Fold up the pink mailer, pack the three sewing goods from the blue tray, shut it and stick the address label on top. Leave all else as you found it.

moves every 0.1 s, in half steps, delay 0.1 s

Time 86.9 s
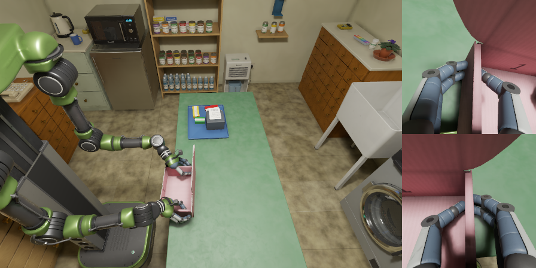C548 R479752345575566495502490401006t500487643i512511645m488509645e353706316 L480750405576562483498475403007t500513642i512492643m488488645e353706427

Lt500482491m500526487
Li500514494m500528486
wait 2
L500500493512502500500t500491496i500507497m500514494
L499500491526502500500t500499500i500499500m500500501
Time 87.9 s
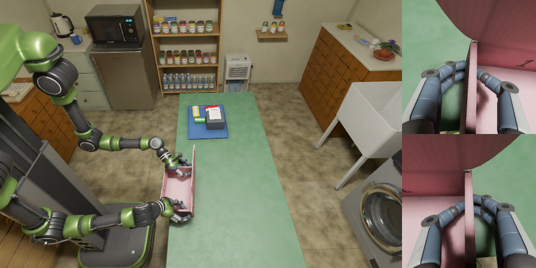C548 R479752345575566495502490401006t500487643i512511645m488509645e353706316 L480750405577564498498499400011t500514642i512487644m488486646e352706427

L501502494531500500500t500498499
L501502497t500498500i500505498
hold
Lt500499500i500507497
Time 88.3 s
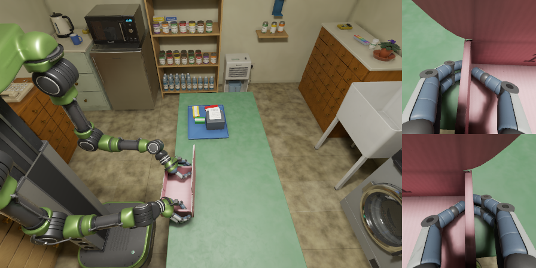C548 R479752345575566495502490401006t500487643i512511645m488509645e353706316 L480750405577564506498511401010t500513642i512486644m488486646e352706427

Li500508497
hold
L502500499497500499500t500503504i500496502m500503501
L502500499488500500500i500495502
L500500500479500501500t500502503
L501498502475500502500t500497501m500499500
